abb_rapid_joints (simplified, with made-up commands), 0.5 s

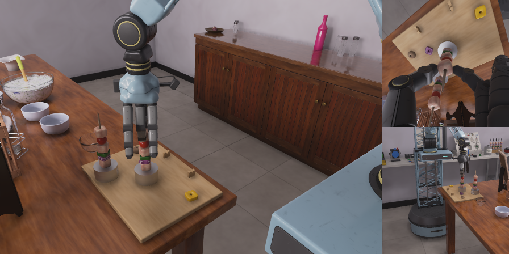R joints 1 33 25 112 -27 38 -109, 651 190 191, 6 -3 -100, -87 50 -7, 28, tips 0 -27 176, 30 106 172, 0 25 179, -30 100 173. Torso joints 507. Camera 0 510 594, 70 -53 -48, -59 -81 2
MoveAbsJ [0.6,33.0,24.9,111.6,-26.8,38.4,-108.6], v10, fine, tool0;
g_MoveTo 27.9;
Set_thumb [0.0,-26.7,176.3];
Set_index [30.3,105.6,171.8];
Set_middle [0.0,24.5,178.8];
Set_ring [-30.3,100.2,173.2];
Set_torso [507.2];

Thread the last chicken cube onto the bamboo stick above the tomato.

MoveAbsJ [0.9,32.7,25.1,111.6,-26.6,38.6,-108.8], v10, fine, tool0;
g_MoveTo 32.5;
Set_thumb [0.0,-28.9,176.5];
Set_index [30.3,106.7,170.6];
Set_middle [0.0,26.6,179.1];
Set_ring [-30.3,102.2,172.2];
